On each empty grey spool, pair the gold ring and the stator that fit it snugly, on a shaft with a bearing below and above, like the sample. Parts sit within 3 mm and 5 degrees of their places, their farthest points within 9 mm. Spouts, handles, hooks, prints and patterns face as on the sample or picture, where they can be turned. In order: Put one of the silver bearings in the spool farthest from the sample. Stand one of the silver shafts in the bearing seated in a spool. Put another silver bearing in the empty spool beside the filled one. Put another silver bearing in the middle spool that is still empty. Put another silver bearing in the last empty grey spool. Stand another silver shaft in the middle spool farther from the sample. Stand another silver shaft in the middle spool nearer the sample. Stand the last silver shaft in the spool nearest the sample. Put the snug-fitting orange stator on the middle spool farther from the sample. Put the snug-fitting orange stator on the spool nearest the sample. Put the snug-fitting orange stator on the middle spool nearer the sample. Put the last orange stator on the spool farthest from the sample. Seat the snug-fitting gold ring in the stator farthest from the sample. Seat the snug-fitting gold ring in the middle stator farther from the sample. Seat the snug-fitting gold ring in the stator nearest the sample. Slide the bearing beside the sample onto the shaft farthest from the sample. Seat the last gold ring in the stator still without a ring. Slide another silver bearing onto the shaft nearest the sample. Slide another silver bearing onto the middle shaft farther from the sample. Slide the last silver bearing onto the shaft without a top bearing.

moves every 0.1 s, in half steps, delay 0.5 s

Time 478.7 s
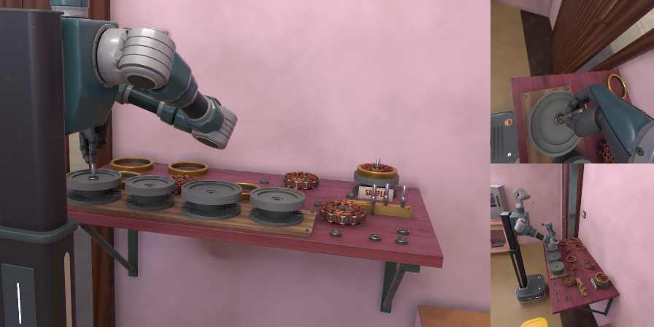C514 R396591610513597478447526581005t514537623i523556624m506559625r490543556l478541551e482561588

R506504485520500513500
hold
hold
R497502500t503520492m499485492
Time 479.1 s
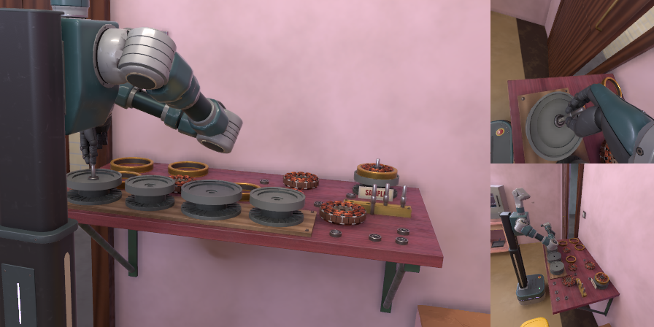C514 R397591609505600492445510583005t514537623i523556624m506559625r490543556l478541551e489564582

R499502498e504494502
R499506498496500498500
R500510500494500495500
R497518500
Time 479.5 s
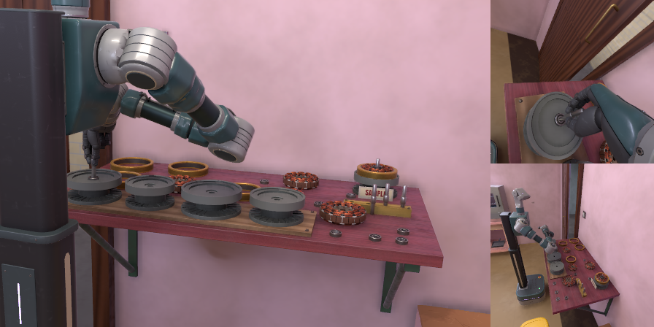C514 R398591607497600503445496584005t514537623i523556624m506559625r490543556l478541551e493566577

R499522498t501515494i500495498m501489495
R500520497t500505499i500498500m500496499
R500510497t500499500i500501500m500501500
R499484498i499500500m499500500
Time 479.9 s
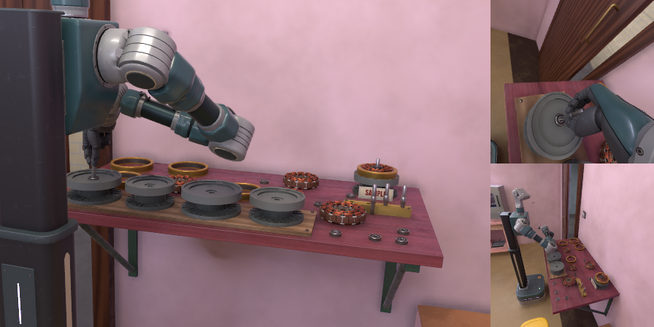C514 R398591607498600502445497584005t514537623i523556624m505558624r490543556l478541551e492565578

R497458500t501502500i500501501m502500500r500497510l501498509
R497460500t502512497i499496499m501494498r500497508l501498507
R498482497499500498500t502517494i499493498m501493497r500499503l500499503
Rt502513496i499495498r500500497l500500498
